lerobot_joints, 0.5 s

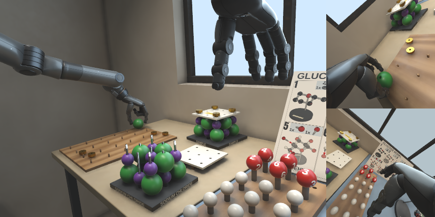R joints -5 135 -15 134 65 -21 72, 502 -340 293, 0 0 -100, 100 0 0, 96, tips 17 -13 122, 29 106 123, 6 107 125, -18 107 121. L joints 48 46 -50 45 87 -39 -26, 713 395 50, 0 -1 -100, -94 35 0, 33, tips 17 -12 124, 27 -80 125, 6 -44 75, -13 -40 67. Torso joints 734. Base. Camera 174 -570 329, 57 80 -20, 80 -59 -8
{"right_j1.pos": -5.2, "right_j2.pos": 135.0, "right_j3.pos": -15.0, "right_j4.pos": 133.7, "right_j5.pos": 65.2, "right_j6.pos": -20.9, "right_j7.pos": 71.8, "right_grip.pos": 100, "right_thumb_x.pos": 16.8, "right_thumb_y.pos": -12.7, "right_thumb_z.pos": 121.9, "right_index_x.pos": 29.1, "right_index_y.pos": 106.0, "right_index_z.pos": 123.5, "right_middle_x.pos": 5.6, "right_middle_y.pos": 107.0, "right_middle_z.pos": 124.6, "right_ring_x.pos": -18.0, "right_ring_y.pos": 106.8, "right_ring_z.pos": 121.1, "left_j1.pos": 48.1, "left_j2.pos": 45.9, "left_j3.pos": -49.7, "left_j4.pos": 45.4, "left_j5.pos": 87.1, "left_j6.pos": -39.3, "left_j7.pos": -26.1, "left_grip.pos": 34, "left_thumb_x.pos": 16.6, "left_thumb_y.pos": -12.5, "left_thumb_z.pos": 123.7, "left_index_x.pos": 26.5, "left_index_y.pos": -79.7, "left_index_z.pos": 125.3, "left_middle_x.pos": 5.6, "left_middle_y.pos": -43.9, "left_middle_z.pos": 74.9, "left_ring_x.pos": -13.1, "left_ring_y.pos": -40.1, "left_ring_z.pos": 66.8, "t1.pos": 734.1, "forward.pos": 0.0, "left.pos": 0.0, "turn_left.pos": 0.0}

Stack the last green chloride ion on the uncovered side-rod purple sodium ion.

{"right_j1.pos": -5.3, "right_j2.pos": 135.0, "right_j3.pos": -14.8, "right_j4.pos": 133.7, "right_j5.pos": 65.2, "right_j6.pos": -20.9, "right_j7.pos": 71.8, "right_grip.pos": 100, "right_thumb_x.pos": 16.8, "right_thumb_y.pos": -12.7, "right_thumb_z.pos": 121.9, "right_index_x.pos": 29.1, "right_index_y.pos": 105.9, "right_index_z.pos": 123.5, "right_middle_x.pos": 5.6, "right_middle_y.pos": 107.0, "right_middle_z.pos": 124.6, "right_ring_x.pos": -18.0, "right_ring_y.pos": 106.8, "right_ring_z.pos": 121.1, "left_j1.pos": 48.3, "left_j2.pos": 44.3, "left_j3.pos": -49.4, "left_j4.pos": 42.8, "left_j5.pos": 87.7, "left_j6.pos": -38.9, "left_j7.pos": -28.1, "left_grip.pos": 15, "left_thumb_x.pos": 17.0, "left_thumb_y.pos": -19.8, "left_thumb_z.pos": 123.3, "left_index_x.pos": 25.7, "left_index_y.pos": -70.0, "left_index_z.pos": 124.0, "left_middle_x.pos": 5.6, "left_middle_y.pos": -44.0, "left_middle_z.pos": 74.2, "left_ring_x.pos": -13.3, "left_ring_y.pos": -40.0, "left_ring_z.pos": 66.2, "t1.pos": 734.1, "forward.pos": 0.0, "left.pos": 0.1, "turn_left.pos": 0.0}
